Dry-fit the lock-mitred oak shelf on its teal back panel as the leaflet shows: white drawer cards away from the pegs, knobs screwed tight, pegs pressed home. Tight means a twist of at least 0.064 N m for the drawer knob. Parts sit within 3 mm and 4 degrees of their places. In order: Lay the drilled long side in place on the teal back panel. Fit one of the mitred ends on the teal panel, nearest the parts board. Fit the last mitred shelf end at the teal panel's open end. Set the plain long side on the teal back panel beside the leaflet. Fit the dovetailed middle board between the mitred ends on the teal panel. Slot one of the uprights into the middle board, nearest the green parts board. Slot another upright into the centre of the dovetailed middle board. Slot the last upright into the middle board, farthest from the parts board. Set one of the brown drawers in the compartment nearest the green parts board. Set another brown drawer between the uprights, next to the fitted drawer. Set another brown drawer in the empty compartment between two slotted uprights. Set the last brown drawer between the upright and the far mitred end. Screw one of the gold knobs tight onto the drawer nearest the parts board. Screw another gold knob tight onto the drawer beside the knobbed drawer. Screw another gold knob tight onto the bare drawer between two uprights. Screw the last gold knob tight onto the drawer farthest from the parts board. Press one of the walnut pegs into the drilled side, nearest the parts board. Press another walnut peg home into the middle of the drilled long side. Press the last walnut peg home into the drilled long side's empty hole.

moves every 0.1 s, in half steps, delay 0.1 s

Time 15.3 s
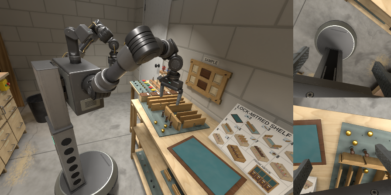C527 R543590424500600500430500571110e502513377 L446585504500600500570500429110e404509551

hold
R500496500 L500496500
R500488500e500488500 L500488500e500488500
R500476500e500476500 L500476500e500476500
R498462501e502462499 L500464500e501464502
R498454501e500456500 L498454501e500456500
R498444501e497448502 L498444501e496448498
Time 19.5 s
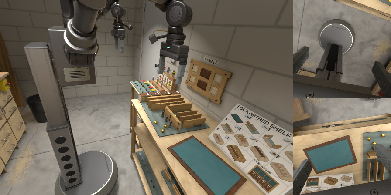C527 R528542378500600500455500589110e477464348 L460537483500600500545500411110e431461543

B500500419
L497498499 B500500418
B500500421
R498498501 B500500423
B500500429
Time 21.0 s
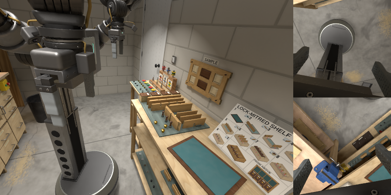C527 R471541315501600500508500600110e408464316 L467536441501600500492500400110e476461504

B552500500
B558500500
B560500500
B557500500
B549500499
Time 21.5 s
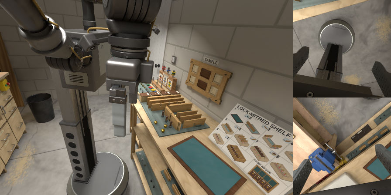C527 R502542312500600500508500600110e435464313 L498537438500600500492500400110e502461502

B538500499
B524500500
B509500501
B500500507
B499500518
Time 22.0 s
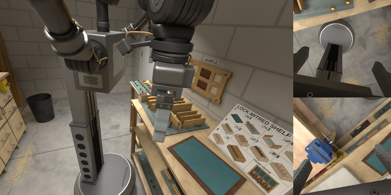C527 R516542311499600500508500600110e452464312 L512537437499600500492500400110e520461500

B500500531
R506500506 B500500543
L513504506 B500500553
R511502505 B500500561
R502498503 L501500504 B500500567
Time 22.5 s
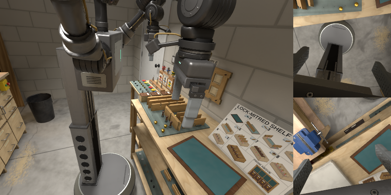C527 R533542325500600500494500600110e468464315 L512537449500600500506500400110e512461510

B500500573
R494496502 B500500578
B500500580
B500500581
B500500580
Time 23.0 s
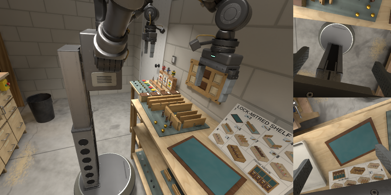C527 R563542357500600500467500594110e502464330 L507537470500600500533500406110e492461530

B500500576
B500500572
B500500566
B500500558
R499500498 B500500549
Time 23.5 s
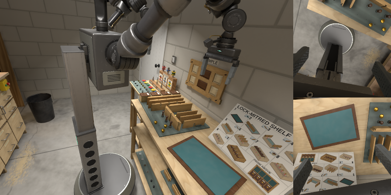C527 R582542395500600500443500582110e531464353 L499537490500600500557500418110e468461543

B500500538
B500500528
R499500496 B500500517
R498500494 L499498496
hold
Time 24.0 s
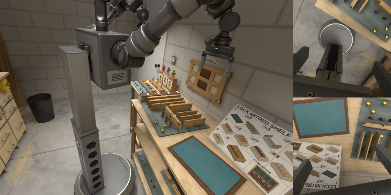C527 R587542412500600500434500575110e542464367 L494537497500600500566500425110e455461547

hold
hold
hold
hold
hold
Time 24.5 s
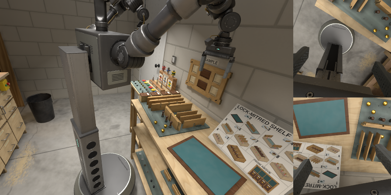C527 R587542411500600500434500575110e542464367 L494537496500600500566500425110e455461546

hold
hold
hold
hold
L490500521500492500500e480492513
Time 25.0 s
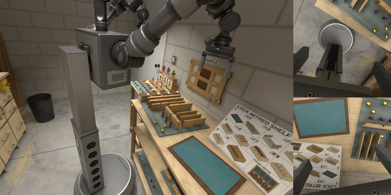C527 R586542411500600500434500575110e542464366 L494537496500600500566500425110e455460546

L478500543500484500500e458486528
L462500573500474500500e440492554
L451500593500468500500e429502571
L445500609500462500500e409498570
L444500614500458500500e400498566
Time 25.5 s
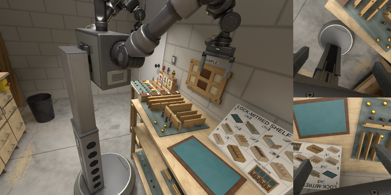C527 R586542411500600500434500575110e542464366 L487537511500600500578500438110e445459555

L443498612500458500500e399504562
L445498609500458500500e399504550
L446500610501458502500e401506542
L444500611501460502500e400504530
L444500614501460502500e404508525
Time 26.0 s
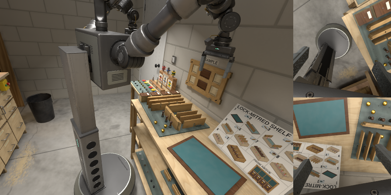C527 R586542411500600500434500575110e542464366 L473537538500600499595500470110e420460570

L445498613502460499500e409504515
L445498613502458499500e416506510
L445498613503458501500e427514513
L445500613501458502500e438520515
L446500610501458502500e446512505
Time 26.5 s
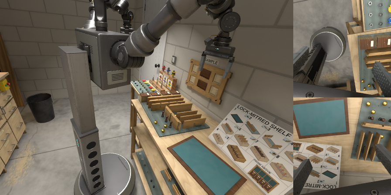C527 R586542411500600500434500575110e542464366 L459537566500600499600500504110e397463574

L448498609503460501500e452508500
L450498605503462501500e463512503
L460498584503470501500
L472498559503478501500
L486498533
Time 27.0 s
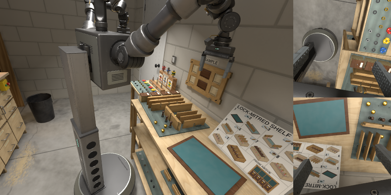C527 R586542411500600500434500575110e542464366 L447537589500600499594500534110e386467576

L496498512501496502500
hold
hold
hold
hold
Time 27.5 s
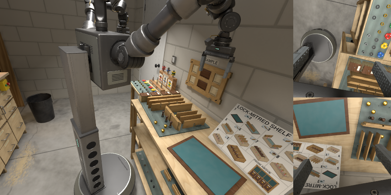C527 R587542411500600500434500575110e542464367 L446537592500600500593500537110e386467577

R497500499501500502500
R497502495504500502500
R494506492509502503500
R491510487512502504500
R490514485514502507500
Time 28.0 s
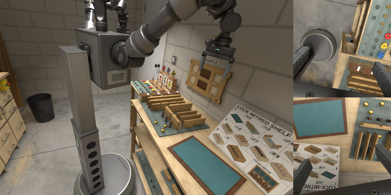C527 R586542410498600504435496576110e542466364 L446537592500600500593500537110e386467577

R487518484518502509500 L499500498
R485522488521500510500
R483528492527498511500
R482532498529496512500
R482538505530494513500
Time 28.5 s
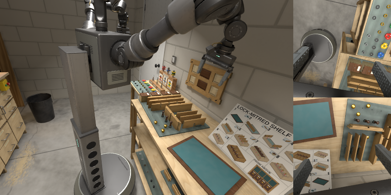C527 R583547407491598519436480574110e542477351 L446537592500600500593500537110e386467577

R481544515533492514500
R482548527536488515500
R480552539538482513500e527618465
R479552555539478512500e536624481
R475550571542474513500e543632496
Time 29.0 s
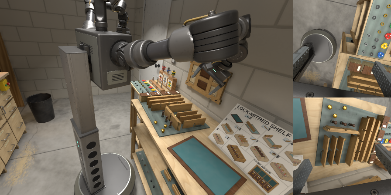C527 R577559413476585547434450556110e545500339 L446537592500600500593500537110e386467577

R475544586543470510500e549630516
R472542603542464508500e558626536
R469540616541460504500e563616559
R469540626539456498500e567608580
R469546634539454493500e567598597
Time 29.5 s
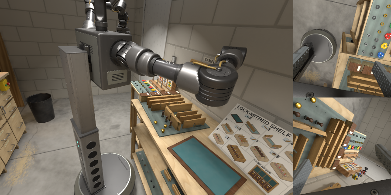C527 R571570436454562563428432514110e558531345 L446537592500600500593500537110e386467577

R469554641536452488500e565584616
R465566643533452481500e563566628
R461574644528450474500e557550640
R455582642527448468500e548538648
R451586636523448463500e540526654
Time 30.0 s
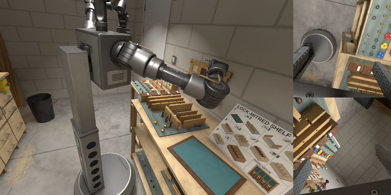C527 R562585471436553555424446464110e574550374 L446537592500600500593500537110e386467577

R447586626521446460500e530508653
R445582613519442456500e519496655
R451578600517440453500e510480652
R458574588515440450500e500470649
R470566575512440449500e490460636
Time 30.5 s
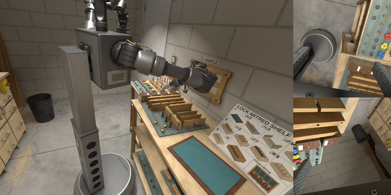C527 R549605499435569533440480422110e580552413 L446537592500600500593500537110e386467577

R483560564511440447500e484454631
R495552554509442448500e477450618
R508542548507444450500e472448610
R518530541504446452500e466450601
R524522537502448453500e464450594
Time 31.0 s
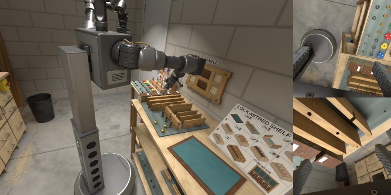C527 R546617513455588513478504403110e576541444 L446537592500600500593500537110e386467577

R531514532500454457500e462456576
R533506528501460461500e467458565
R535502525500464467500e467462555 Le499500498
R534496523499468469500
R528496517498474475500
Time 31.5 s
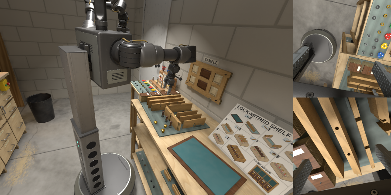C527 R554621521487599502521505402110e567530462 L446537592500600500593500537110e386466577

R523490516498480479500
R517494511498486487500
hold
R503500501501498497500
hold
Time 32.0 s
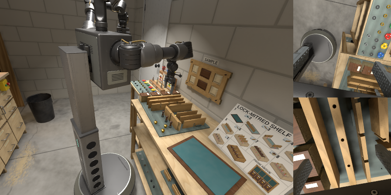C527 R559619524500600500534500406110e562526468 L446537592500600500593500537110e386467577

hold
hold
R500520500500500500460
R500544500500500500460
R500568500500500500460
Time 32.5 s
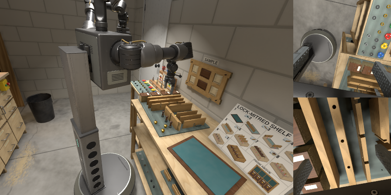C527 R559622524500600500534500406106e562527468 L446537592500600500593500537110e386467577

R500574500500500500460
R500568500500502500460
R500552500500500500463
R498528501
hold
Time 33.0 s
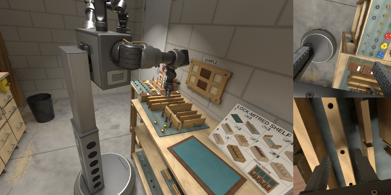C527 R559637524500600500534500406034e560538471 L446537592500600500593500537110e386467577

R499500498
hold
hold
hold
R502510499
R502522499
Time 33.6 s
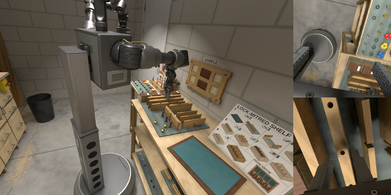C527 R559638524500600500534500406033e560539471 L446537592500600500593500537110e386467577

R500532500
R500536500
R500534500
R500530500
R500516500
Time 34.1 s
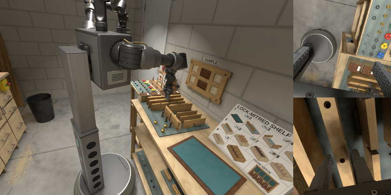C527 R559645524500600500534500406033e558544472 L446537592500600500593500537110e386467577

hold
R500500500
hold
hold
R500500500500500500467
hold
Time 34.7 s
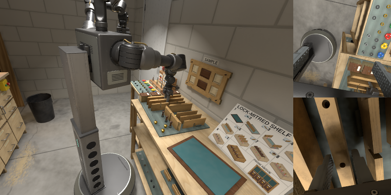C527 R559647524500600500534500406033e557546472 L446537592500600500593500537110e386467577

hold
hold
R500488500
R500468500e508470497
R500442500
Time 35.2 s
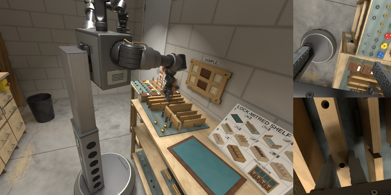C527 R559646524500600500534500406021e557546472 L446537592500600500593500537110e386467577

R500422500
R502408492500502500500
R506402477500506500500
R513410451500512500500
R521430424500518500500
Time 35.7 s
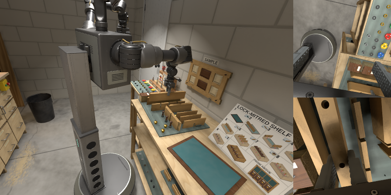C527 R559627522500600500532500405021e562532468 L446537592500600500593500537110e386467577

R527450400500524500500
R529470385498526501500
R529484380498528501500e550486390
R525494382500528500500e541492391
R523500382500528500500e536498385
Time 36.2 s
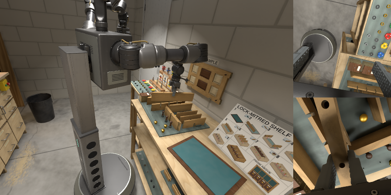C527 R566618497500600500511500401021e576525445 L446537592500600500593500537110e386467577

R521504380498528501500e529506385
R521506380498528501500e522506385
R520508381498528501500e514504387
R517508381500528500500e508502382
R516508379500528500500e500506377
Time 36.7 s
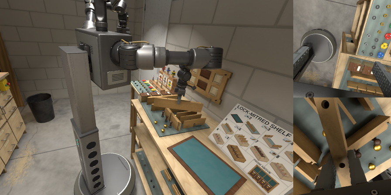C527 R572620468500600500487500401021e582525417 L446537592500600500593500537110e386467577

R514506383500528500500e493506380
R513508381498528501500e485508380
R511506382500528500500e476506381
R510508381500528500500
R507506380500528500500
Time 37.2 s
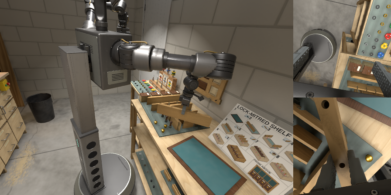C527 R575622439500600500464500407021e580527387 L446537592500600500593500537110e386467577

R506508379500528500500
R506506379500528500500
R503506381498528501500
R501506382498528501500
R498508381499528498500
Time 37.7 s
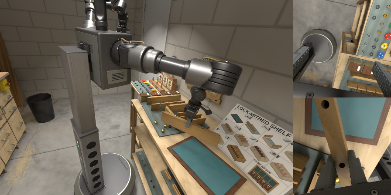C527 R577624409500600500443500418021e568530358 L446537592500600500593500537110e386467577

R498512381499528498500e418516405
R497516380500528500500e414518418
R495524383500528500500e420518430
R494532386500528500500e425514442
R493546395497526499500
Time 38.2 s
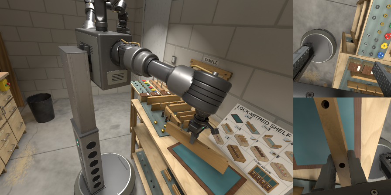C527 R576629381500600500425500434021e549533336 L446537592500600500593500537110e386467577

R494558411499522498500
R495562434499514498500
R497554463500508500500
R500536486
R499516498
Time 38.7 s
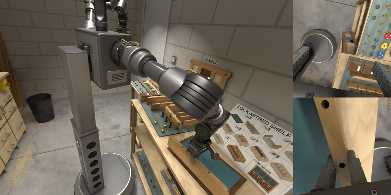C527 R576643363500600500417500445021e540535330 L446537592500600500593500537110e386467577

hold
R498496501
hold
hold
hold
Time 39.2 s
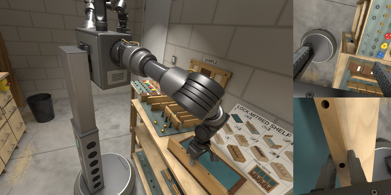C527 R575644363500600500417500445021e542535331 L446537592500600500593500537110e386467577

R498498501e507494503
R498502501e509492506
R496506501e512492507
R498506501
R498506501
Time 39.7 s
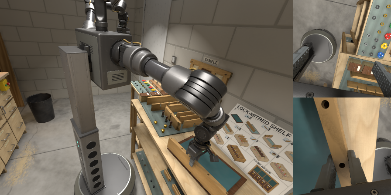C527 R575645363500600500417500445021e543533332 L446537592500600500593500537110e386467577

R501506502
R500508500
R499508498
R500504500e512496507
hold
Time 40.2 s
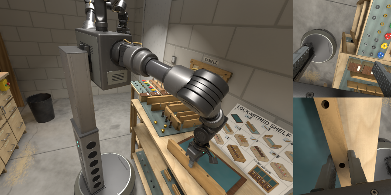C527 R575648363500600500417500445021e545533333 L446537592500600500593500537110e386467577

hold
hold
hold
R500500500500500500510
hold
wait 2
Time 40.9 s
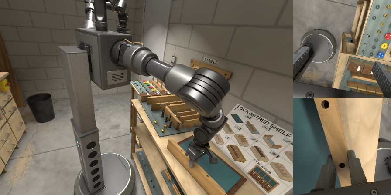C527 R575648363500600500417500445021e546533334 L446537592500600500593500537110e386467577

hold
hold
R497488499
R497468499
R498448504
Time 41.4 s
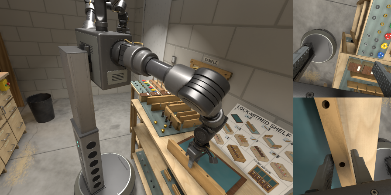C527 R575647363500600500417500445031e545533334 L446537592500600500593500537110e386467577

R501438512500502500500
R505440533
R510456558500504500500
R512474583500506500500
R515486603500508500500
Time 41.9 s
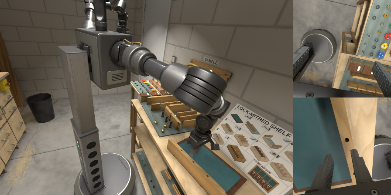C527 R576634371500600500416500446031e542531331 L445537592500600500593500537110e386467577

R513494614498508501500
R509498619500508500500
R501500621500508500500
R500498623500508500500
R494498621500508500500e573508596
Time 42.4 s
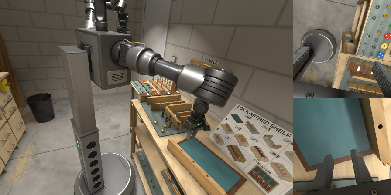C527 R578633399500600500412500452031e559534346 L446537592500600500593500537110e386467577

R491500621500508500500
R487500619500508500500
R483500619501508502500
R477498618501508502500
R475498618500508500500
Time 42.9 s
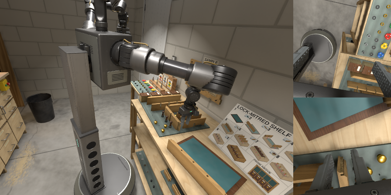C527 R575633428500600500409500459031e575536372 L446537592500600500593500537110e386467577

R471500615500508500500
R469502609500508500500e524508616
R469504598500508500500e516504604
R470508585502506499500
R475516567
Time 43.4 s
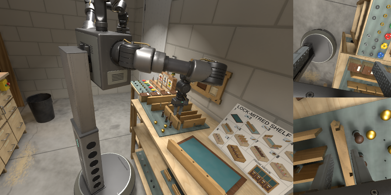C527 R568633455500600499406500465031e582539400 L446537592500600500593500537110e386467577

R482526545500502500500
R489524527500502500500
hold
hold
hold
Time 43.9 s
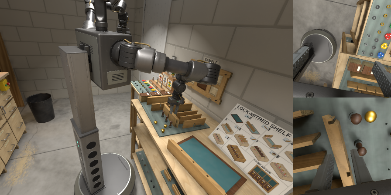C527 R565638463500600500406500466031e582543412 L446537592500600500593500537110e386467577

R500500500
R499500503500500500503
R497496514
R493490529
R489486548
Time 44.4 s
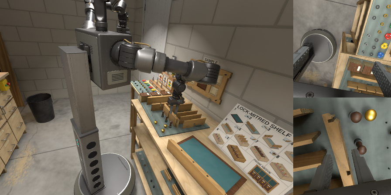C527 R564637465500600500406500466034e582543412 L446537592500600500593500537110e386467577

R487488559
R487502549
R492514532
R496516512
hold
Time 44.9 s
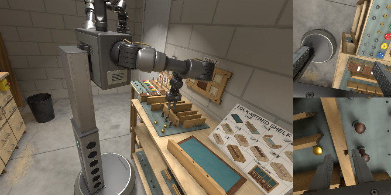C527 R562637475500600499406500466034e581543423 L446537592500600500593500537110e386467577

hold
hold
hold
R498512501501500502500
R500524500
